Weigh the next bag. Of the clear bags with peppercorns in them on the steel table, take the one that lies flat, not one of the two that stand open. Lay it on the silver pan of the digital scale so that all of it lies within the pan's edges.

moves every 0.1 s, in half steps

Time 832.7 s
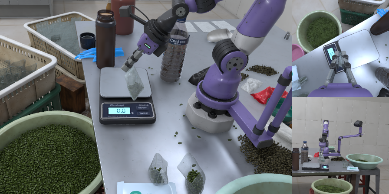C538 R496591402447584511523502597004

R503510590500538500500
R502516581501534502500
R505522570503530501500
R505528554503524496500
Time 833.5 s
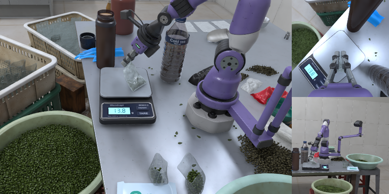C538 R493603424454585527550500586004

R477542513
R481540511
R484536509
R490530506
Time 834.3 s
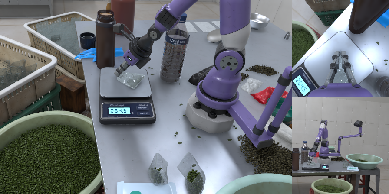C538 R489614426453584527550500587004

hold
hold
hold
hold
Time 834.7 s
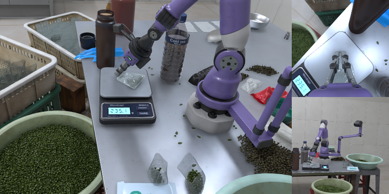C538 R489614426453584527550500587004

hold
hold
hold
hold
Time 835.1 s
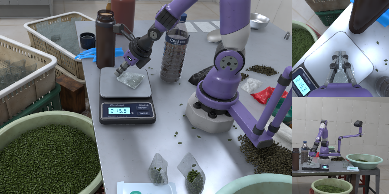C538 R489614426453584527550500587004

hold
hold
hold
hold
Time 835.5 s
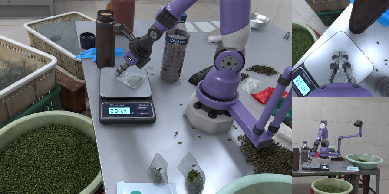C538 R489614426453584527550500587004

hold
hold
hold
hold
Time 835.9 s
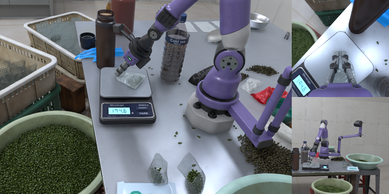C538 R489614426453584527550500587004

hold
hold
hold
hold
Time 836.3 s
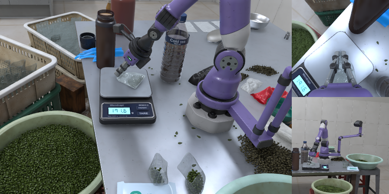C538 R489614426453584527550500587004

hold
hold
hold
hold
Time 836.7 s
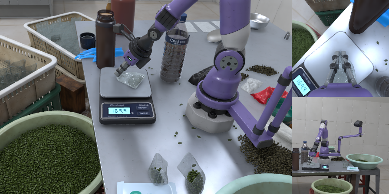C538 R489614426453584527550500587004

hold
hold
hold
hold
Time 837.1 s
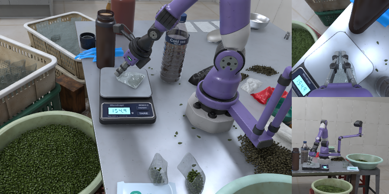C538 R489614426453584527550500587004

hold
hold
hold
hold
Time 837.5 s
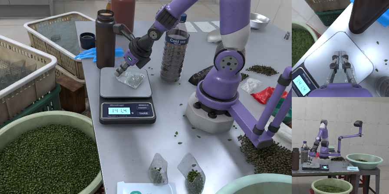C538 R489614426453584527550500587004

hold
hold
hold
hold
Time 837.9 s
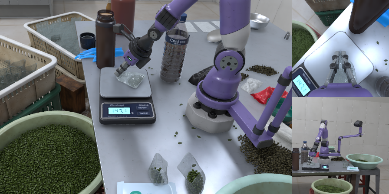C538 R489614426453584527550500587004

hold
hold
hold
hold
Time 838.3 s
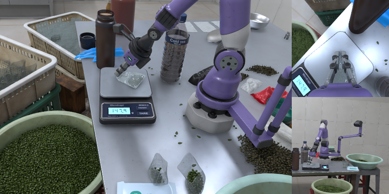C538 R489614426453584527550500587004

hold
hold
hold
hold
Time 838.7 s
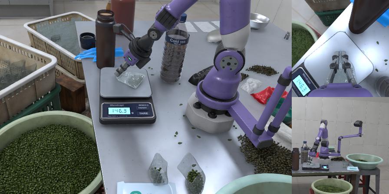C538 R489614426453584527550500587004

hold
hold
hold
hold
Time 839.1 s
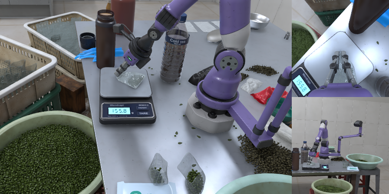C538 R489614426453584527550500587004

hold
hold
hold
hold
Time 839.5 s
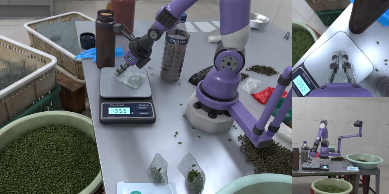C538 R489614426453584527550500587004

hold
hold
hold
hold
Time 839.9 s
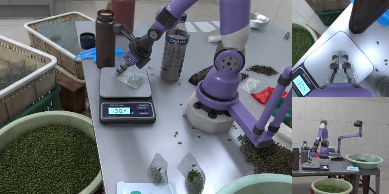C538 R489614426453584527550500587004

hold
hold
hold
hold
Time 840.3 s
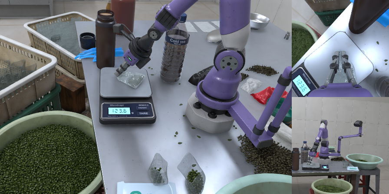C538 R489614426453584527550500587004

hold
hold
hold
hold
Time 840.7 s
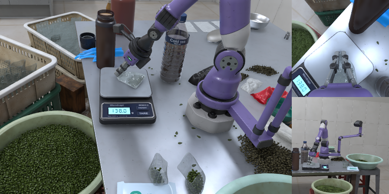C538 R489614426453584527550500587004

hold
hold
hold
hold
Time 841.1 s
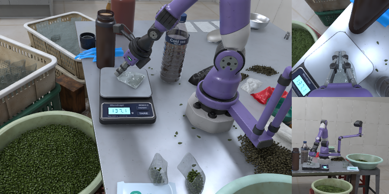C538 R489614426453584527550500587004

hold
hold
hold
hold
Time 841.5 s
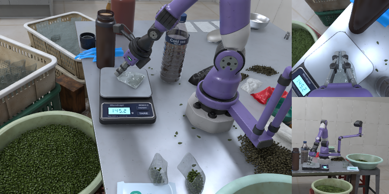C538 R489614426453584527550500587004

hold
hold
hold
hold
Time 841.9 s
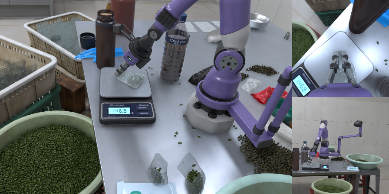C538 R489614426453584527550500587004

hold
hold
hold
hold
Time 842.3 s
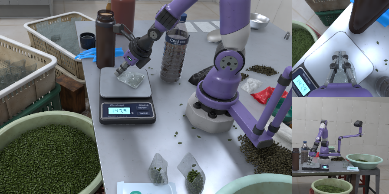C538 R489614426453584527550500587004

hold
R491498500
R482498501
R481498499
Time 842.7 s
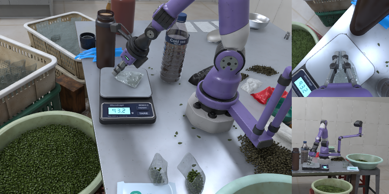C538 R486614426453584527550500587004

R486500499
hold
hold
hold
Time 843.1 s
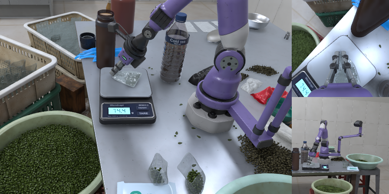C538 R485614426453584527550500587004

R500500500500500500518
hold
hold
hold
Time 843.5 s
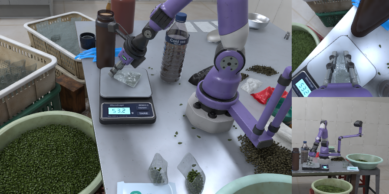C538 R485614426453584527550500587022

hold
hold
R500494500
R503480498
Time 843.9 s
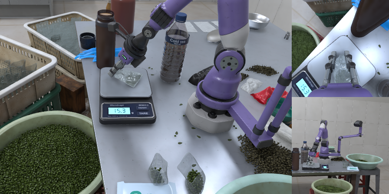C538 R485613426453584527550500587022

R507462496501500502507
R510444494
R512432493500500500538
R514426492
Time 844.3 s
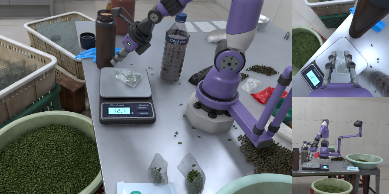C538 R488600425453584527550500587023

R514428492499500498540
R510440494499502498540
R507458496500502500535
R503478498
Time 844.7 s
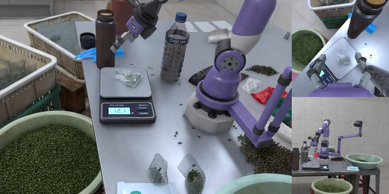C538 R490588424453584527551501586081

hold
hold
hold
hold
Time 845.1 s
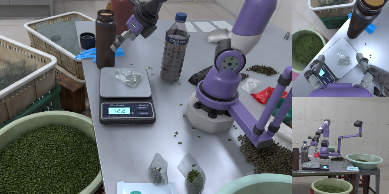C538 R490588424453584527551501586082

hold
hold
hold
hold
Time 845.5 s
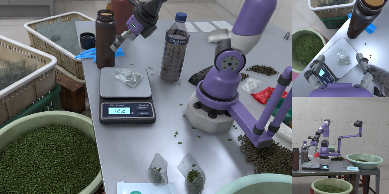C538 R490588424453584527551501586082

done
